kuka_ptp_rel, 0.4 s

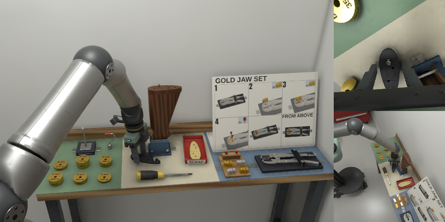R joints 31 61 10 81 -24 41 108, 578 -274 24, -5 -10 -99, 90 -44 0, 51. Torso joints 576. Camera -435 -286 821, 86 -8 -51, -10 -100 -1

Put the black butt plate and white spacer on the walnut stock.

PTP_REL {A1 -0.42, A2 0.91, A3 -0.68, A4 -0.46, A5 0.50, A6 -0.62, A7 -0.30}
